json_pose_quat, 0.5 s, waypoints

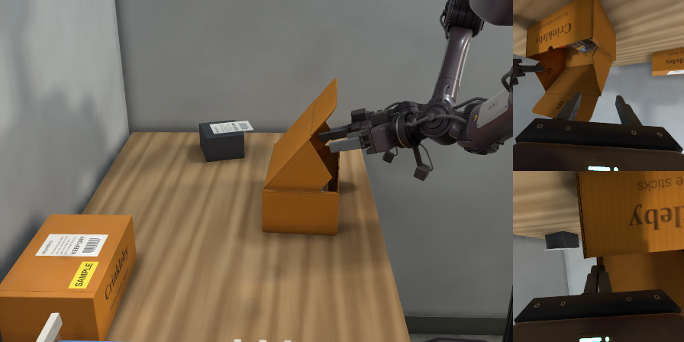R 421 -179 916, 97 -2 -25, 2 100 1, 2. L 376 94 1013, 82 -43 -37, 49 87 7, 64. Base. Camera 410 1288 1501, 11 -90 -42, -99 -12 -2
{"right": {"position": [0.421, -0.179, 0.916], "rotation": [0.611, 0.012, 0.792, -0.004], "gripper": 0.002}, "left": {"position": [0.376, 0.094, 1.013], "rotation": [0.547, 0.229, 0.797, -0.114], "gripper": 0.064}, "base": [0.000, 0.000, 0.000]}

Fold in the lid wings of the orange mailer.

{"right": {"position": [0.421, -0.179, 0.915], "rotation": [0.607, 0.011, 0.794, -0.003], "gripper": 0.001}, "left": {"position": [0.439, 0.082, 1.095], "rotation": [0.413, 0.476, 0.758, -0.167], "gripper": 0.100}, "base": [0.000, 0.000, 0.001]}
